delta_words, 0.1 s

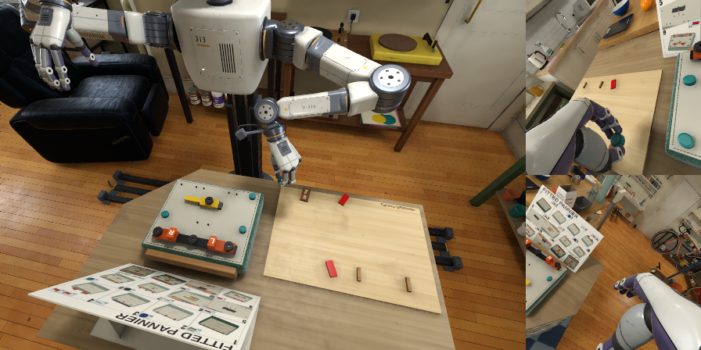R -468 321 591, 0 100 0, -21 0 -98, 96, tips 15 -12 123, 21 106 124, 4 106 125, -13 107 122, -28 104 102. L 55 626 483, 0 100 -1, -55 0 84, 15, tips 15 -31 124, 24 -61 125, 6 -61 125, -10 -42 56, -22 -41 51. Base. Camera 772, 0 78 62, 100 1 0

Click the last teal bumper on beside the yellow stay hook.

R right 0 tipaway 0 L left 58 away 6 cw 4 close 15t502485495i498508497m500506497r500500500l501501500 B500500500
